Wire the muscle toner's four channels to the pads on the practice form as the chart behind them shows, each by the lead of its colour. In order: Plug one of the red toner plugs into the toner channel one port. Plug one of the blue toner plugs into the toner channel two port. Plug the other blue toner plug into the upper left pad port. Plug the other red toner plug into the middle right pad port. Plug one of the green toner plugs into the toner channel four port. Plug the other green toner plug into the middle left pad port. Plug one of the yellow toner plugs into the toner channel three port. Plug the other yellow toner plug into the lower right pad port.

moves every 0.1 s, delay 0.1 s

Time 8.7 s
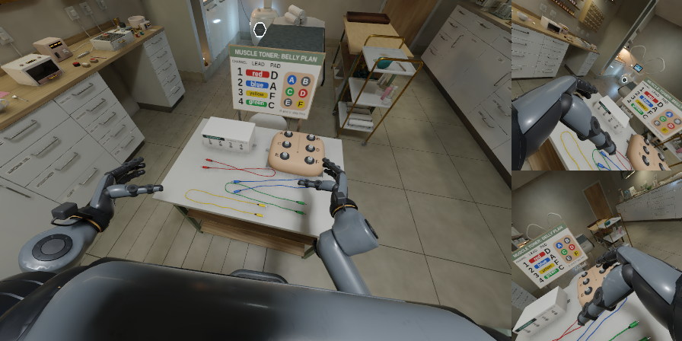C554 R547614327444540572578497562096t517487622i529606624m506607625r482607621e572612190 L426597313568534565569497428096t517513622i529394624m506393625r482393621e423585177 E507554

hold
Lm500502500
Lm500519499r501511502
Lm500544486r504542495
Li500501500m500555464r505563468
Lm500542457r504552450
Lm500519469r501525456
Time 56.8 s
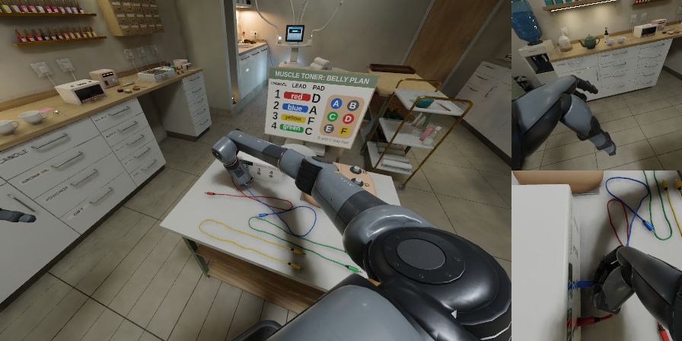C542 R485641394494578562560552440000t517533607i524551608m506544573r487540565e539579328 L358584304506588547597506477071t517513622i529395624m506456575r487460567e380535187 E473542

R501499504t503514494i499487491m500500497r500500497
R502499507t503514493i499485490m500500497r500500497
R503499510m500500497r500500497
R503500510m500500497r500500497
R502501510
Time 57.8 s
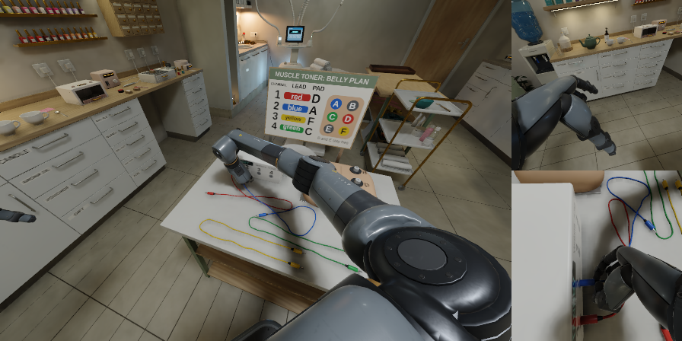C542 R485641396494579561560552439000t516538605i524552610m506544565r487541557e537578329 L358584304506588548597506477071t517513622i529395624m506456575r487460567e380535188 E473542

R505499509m500501499r500501499
R506500508 L501500502
R506501508
R504502507
R503501505
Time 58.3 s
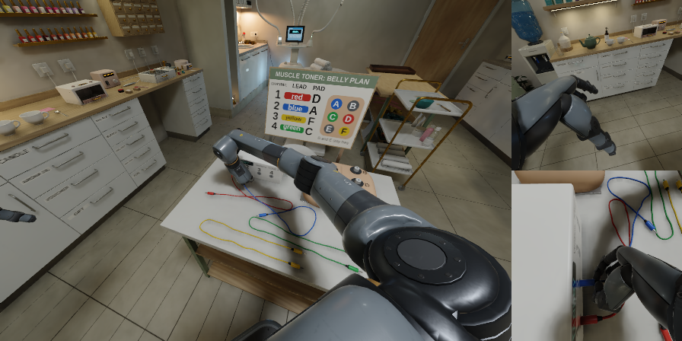C542 R486641396494579561560552439000t516537605i524552610m506545563r486542556e538578329 L358584304506588548597506477071t517513622i529395624m506456575r487460567e380535188 E473542

R502500502
R501500500
R500500499
hold
hold
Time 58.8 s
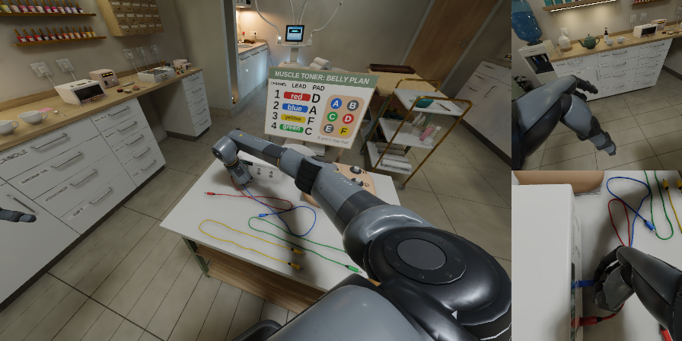C542 R485641395494578562560552440000t516537606i524551610m506545563r486542556e538578328 L358584304506588547597506477071t517513622i529395624m506456575r487460567e380535187 E473542

hold
R500500500 L500500499
Rt504511495i499485489
R499500499t503508497i499488492
R498500498t503507498i499489493
R499500498t502503499i499494495m500499502r500500502 L500500501
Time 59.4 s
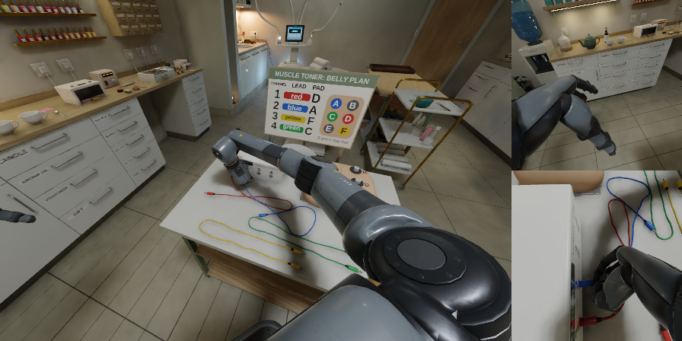C542 R485641395494578562560552440000t516537606i524551610m506545563r486542556e538578328 L358584304506588547597506477071t517513622i529395624m506456575r487460567e380534187 E473542

Rt502497500i501505497m500500506r500499505
Rt501493501i501512499m500498509r500496508
Rt501493501i501513500m500499508r500498507
Rm500500506r500500506
Rt500498500i500503500r500501503
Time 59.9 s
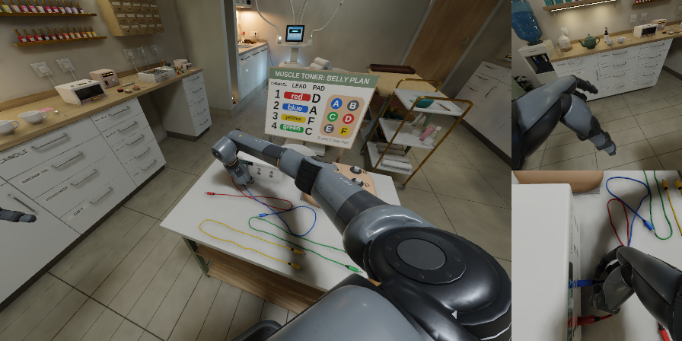C542 R485641394494578562560552440005t517530607i525561609m506543572r487539564e538578329 L358584304506588547597506477071t517513622i529395624m506456575r487460567e380535187 E473542

hold
hold
hold
R501495497500497499500e506503499
R502491494500494499500
R503485490500489498500
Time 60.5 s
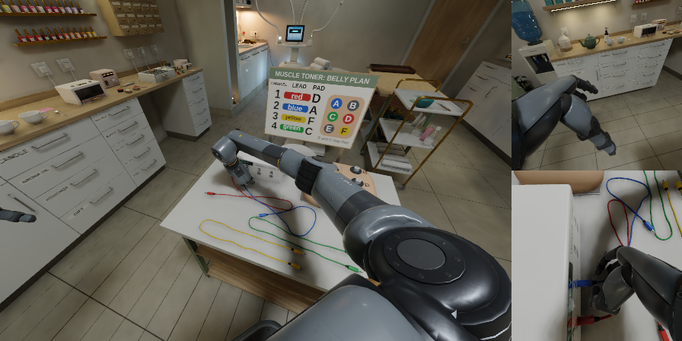C542 R485640394493579562562552441009t517528607i526564609m506544575r487540566e539579328 L358584304506588547597506477071t517513622i529395624m506456575r487460567e380535187 E473542

R505481487500485496500
R506481486500483495500
R507483487500483495500
R507488488500483496500
R508492487500482496500
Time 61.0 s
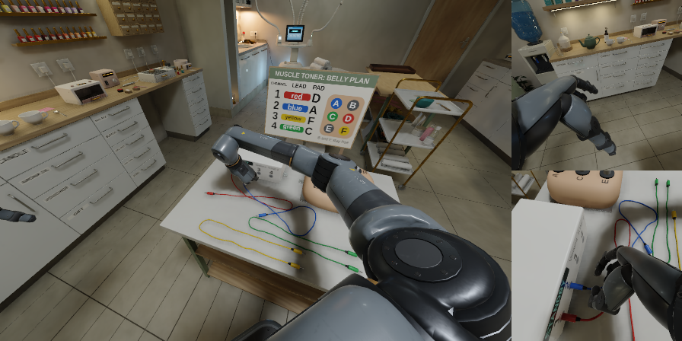C542 R487631388483579559578547460009t517528607i526564609m506544575r487540566e550576329 L358583304506588547597506477071t517513622i529395624m506456575r487460567e380535187 E473542

R509495487500482496500
R510496486500483495500
R509498485500483495500
R509498485500482495500
R510499485500482495500
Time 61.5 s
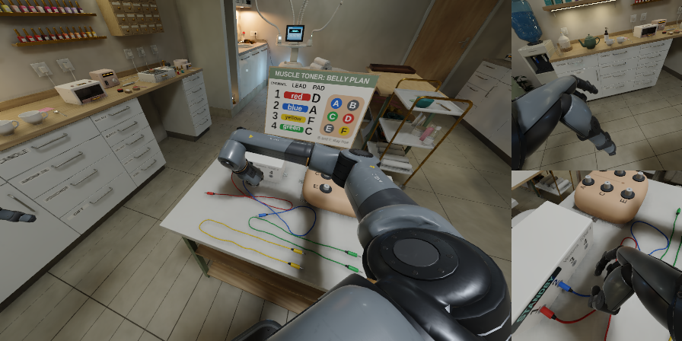C542 R491629380471580552591540488009t517528607i526564609m506544575r487540566e562573328 L358584304506588547597506477071t517513622i529395624m506456575r487460567e380535187 E473542

R510500485500483496500
R509500485499483496500
R510500484499482495500
R510500485500482495500
R510500485500483496500
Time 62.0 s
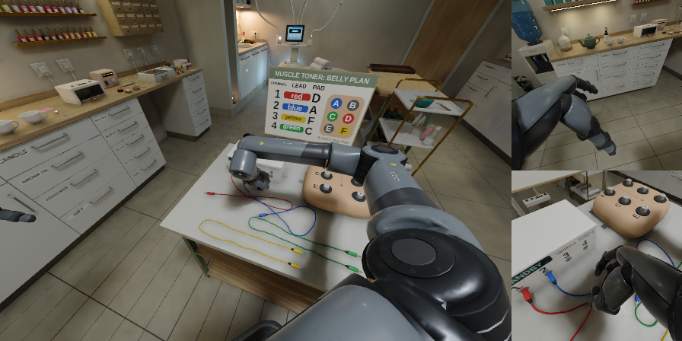C542 R496629371463584540593532519009t517528607i526564609m506544575r487540566e573568325 L358584304506588547597506477071t517513622i529395624m506456575r487460567e380535187 E473542

R509499485500483496500
R509499485500483496500
R509500485500482496500
R509500485500482496500
R509499485500482496500
